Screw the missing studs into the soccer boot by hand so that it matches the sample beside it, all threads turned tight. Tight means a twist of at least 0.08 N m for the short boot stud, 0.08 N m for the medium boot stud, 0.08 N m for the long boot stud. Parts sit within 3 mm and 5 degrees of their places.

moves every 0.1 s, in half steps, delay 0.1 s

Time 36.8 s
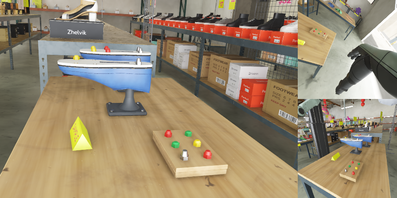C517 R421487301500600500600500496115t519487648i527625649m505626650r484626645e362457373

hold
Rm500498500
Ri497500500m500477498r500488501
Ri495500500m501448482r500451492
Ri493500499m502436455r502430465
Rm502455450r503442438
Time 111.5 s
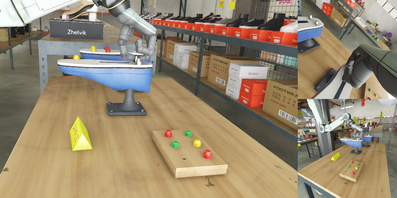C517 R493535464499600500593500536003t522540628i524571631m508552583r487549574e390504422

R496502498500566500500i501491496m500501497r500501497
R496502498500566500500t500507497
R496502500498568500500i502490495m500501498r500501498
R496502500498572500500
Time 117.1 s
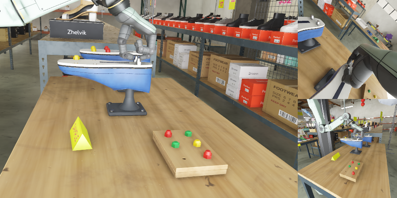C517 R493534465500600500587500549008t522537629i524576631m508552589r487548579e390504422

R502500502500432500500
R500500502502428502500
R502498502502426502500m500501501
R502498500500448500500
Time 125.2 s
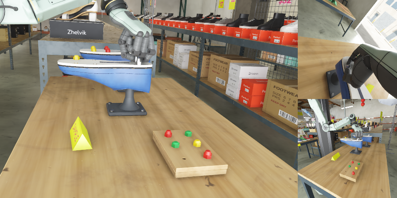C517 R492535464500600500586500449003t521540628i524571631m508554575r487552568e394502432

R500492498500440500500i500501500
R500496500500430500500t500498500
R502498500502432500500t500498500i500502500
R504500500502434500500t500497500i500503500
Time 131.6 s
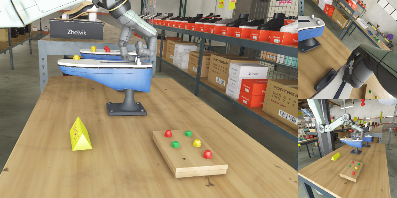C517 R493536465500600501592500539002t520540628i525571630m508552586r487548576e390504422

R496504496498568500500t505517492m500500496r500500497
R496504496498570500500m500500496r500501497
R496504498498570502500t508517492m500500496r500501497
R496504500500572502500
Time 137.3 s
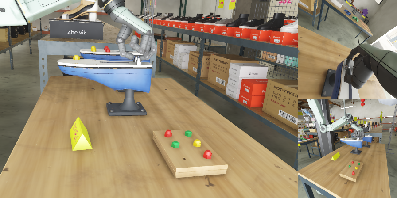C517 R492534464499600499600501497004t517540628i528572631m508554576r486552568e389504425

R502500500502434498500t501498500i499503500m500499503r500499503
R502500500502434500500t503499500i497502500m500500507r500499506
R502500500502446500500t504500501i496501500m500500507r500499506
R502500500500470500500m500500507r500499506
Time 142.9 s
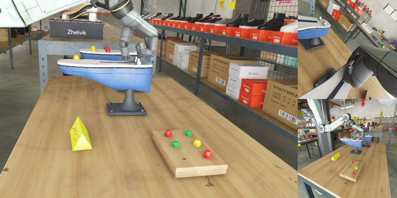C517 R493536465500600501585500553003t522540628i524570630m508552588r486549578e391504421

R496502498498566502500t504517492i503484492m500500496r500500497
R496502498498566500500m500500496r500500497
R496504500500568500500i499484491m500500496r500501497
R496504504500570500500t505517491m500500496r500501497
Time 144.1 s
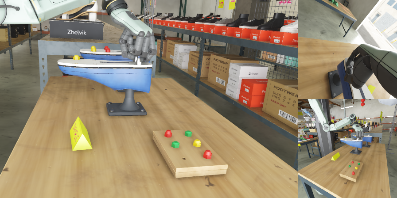C517 R493535467500600501587500450001t517542626i525570631m508553576r486551567e394501433

hold
Rt504507497i501492495
R492502480t500501500i500499500
R492500482t500499500i500501500
R492496482
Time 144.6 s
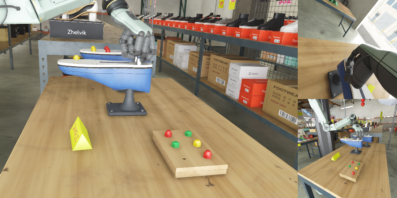C517 R493535467500600501586500450002t517541626i526569631m508554576r486552568e394501433

R492490482t500499500i499502500
R492482482t500498500i499503500
R494470490t500495500i499506499
R500466500t502492501i498509499m500499506r500498505
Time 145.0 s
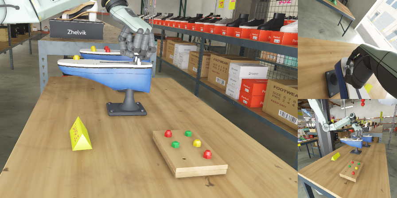C517 R492532464499600500586501448005t517539626i525572631m508554576r486552568e395501432

R502468506t503492502i498508499m500499507r500499506
R502470504t504496502m500500507r500499506
R500480500m500500507r500499506
Rt502500501m500499506r500499505
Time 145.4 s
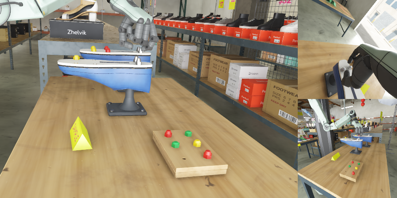C517 R492526465500600500586500448017t520531628i523581630m508553583r486550574e396500433

R500500498m500499505r500499504
hold
hold
Rr500500501
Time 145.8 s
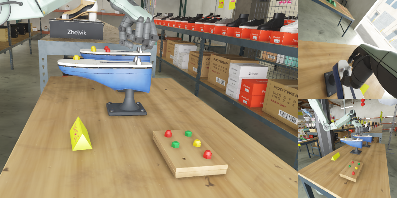C517 R492525464499600500586501448016t522531629i523581630m508552589r486549579e397500434

R500500496500498500500
R504500488500484500500
R508500478500468500500
R513500466500464498500
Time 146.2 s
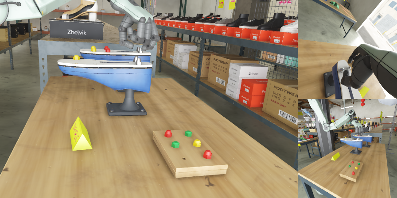C517 R493525463499600500590501456016t522531629i523581630m508552589r486549580e396501433

R519500452502462498500
R529500430502462500500
R538502411500464500500
R542500403500464498500
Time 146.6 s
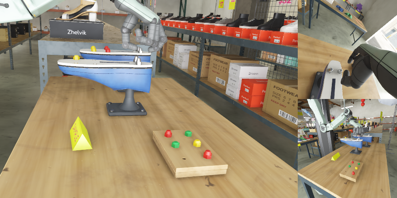C517 R498526450499600500599501484016t522531629i523581630m508552589r486549580e394503425

R540502403500462498500
R540504403500462498500
R540508403500464498500
R540522405500464500500
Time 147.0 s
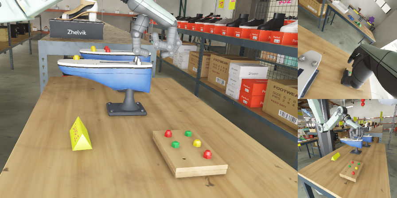C517 R507526428500600500599500513016t522531629i523581630m508552589r486549580e398502417

R540536409500462500500
R535554419500462498500
R527570432498464498500
R519582452498466498500
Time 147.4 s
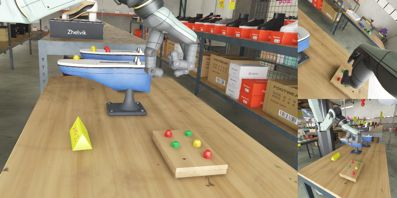C517 R516536409500600501591500541016t522531629i523581630m508552589r486549580e407498407

R513588470500466498500
R506582484500464498500
R502568494498464498500
R500550498498476500500
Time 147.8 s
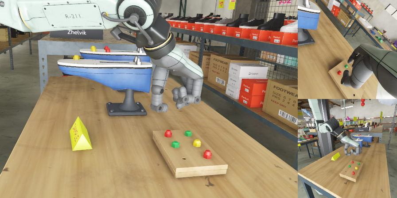C517 R518555403500600501577499564016t522531629i523581630m508552589r486549580e414494401

R500534500
R500518500
hold
hold
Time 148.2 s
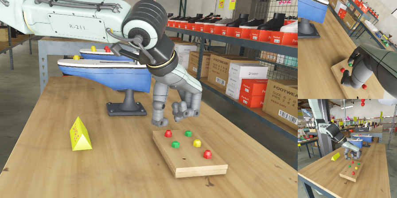C517 R518561402500600500572500570016t522531629i523581630m508552589r486549580e418491400

R500502500
hold
hold
hold
R498510500
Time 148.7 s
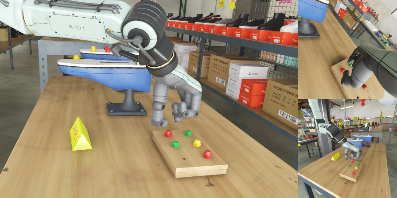C517 R518561402500600500572500569016t522531629i523581630m508552589r486549580e418492400

R496522500
R496528500
R498526500
R500520500
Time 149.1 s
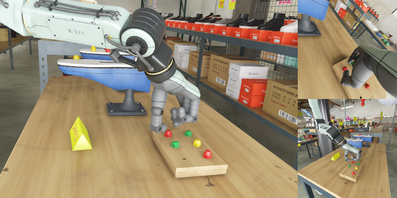C517 R518565402500600500572500569016t522531629i523581630m508552589r486549580e418491400

R500514500
hold
R500502500
hold
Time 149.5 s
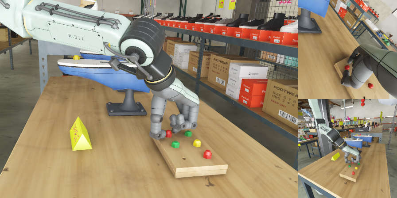C517 R518569402500600500572500569016t522531629i523581630m508552589r486549580e419491399

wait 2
Rt500504500i500497500
Rt500505500i500495500
hold
Ri501495500
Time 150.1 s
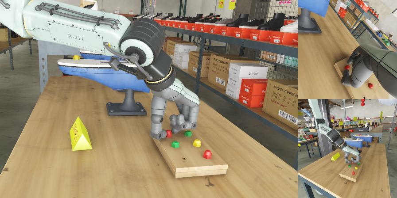C517 R518569402500600500572500569012t522534629i523579630m508552589r486549580e419491399

Rt500501500i500495500
Rt500502500i500495500
Rt500502500i500495500
Rt501503500i501495500
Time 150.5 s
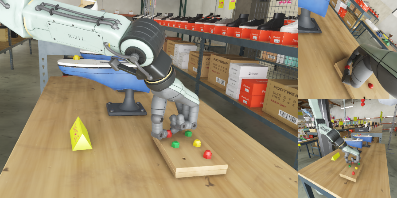C517 R518569402500600500572500569006t522537629i524573630m508552589r486549580e419491399

Rt501503500i501495500
Rt500500499i500499499
Rt500502498i500498498m500500498r500500498
Rt501505497i501496497m500499496r500500496
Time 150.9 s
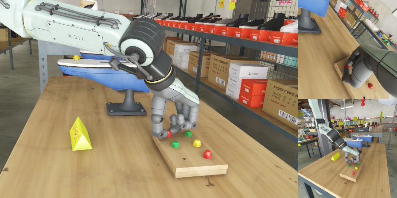C517 R518569402500600500572500569003t522538629i525569631m508552589r486549580e419491399

hold
Rt501506498i501494498m500500496r500500496
Rm500500496r500500497
Rt500506498m500500496r500500497
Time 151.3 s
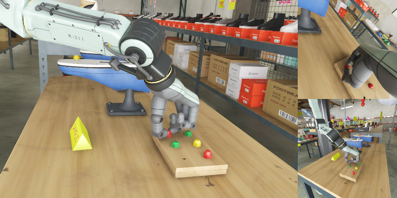C517 R518569402500600500572500569003t522539628i525569630m508552585r486549575e419491399

Rm500500496r500501497
Rm500500496r500501497
hold
Ri501494497m500501497r500501497
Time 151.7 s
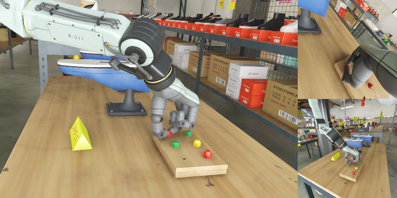C517 R518569402500600500572500569003t522539628i524569631m508552580r486550571e419491399

hold
hold
R500494500m500501499r500501498
R500484500
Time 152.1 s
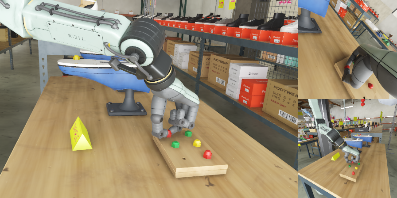C517 R518569402500600500572500569003t522539628i524569631m508553577r486551569e419491399

R500476500
R500468500
R500452500500496500500
R500438500500490500500
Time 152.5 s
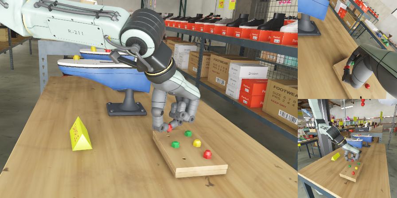C517 R518564402500600500572500569003t522539628i524569631m508554576r486552567e418492400

R496420502500490500500
R492408508500490502500
R482406518500490502500
R473410530500490500500
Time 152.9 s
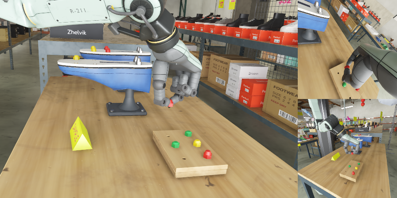C517 R517547403501600500567500574003t522539628i524569631m508554576r486552567e417492400

R461424543502488502500
R449436553502488502500
R441452561500490502500
R435470569500490502500
